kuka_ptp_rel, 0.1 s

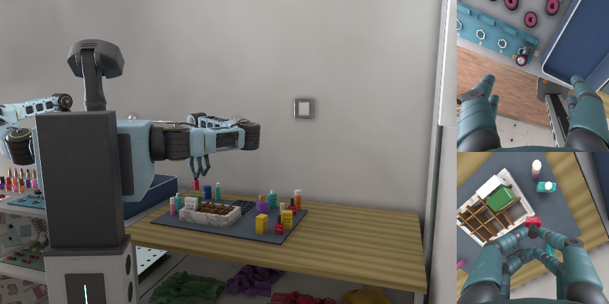R joints 86 60 -82 104 88 -94 12, 477 -270 165, 1 0 -100, 85 53 1, 8, tips 19 -12 130, 19 13 130, -19 6 128, -19 -5 128. L joints 110 53 -99 89 -78 98 -54, 508 286 254, 0 0 -100, 0 -100 0, 112, tips 19 66 131, 19 -66 131, -19 -66 131, -19 66 131. Torso joints 661. Base. Camera -1180 -402 599, 98 1 -20, 0 -100 -2

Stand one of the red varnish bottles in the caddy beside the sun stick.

R: PTP_REL {A1 -0.23, A2 3.96, A3 0.87, A4 4.58, A5 0.88, A6 -0.32, A7 10.42}
R: GRIP(0.0)
L: PTP_REL {A1 -0.02, A2 -0.03, A3 -0.01, A4 -0.06, A5 0.00, A6 -0.01, A7 -0.03}
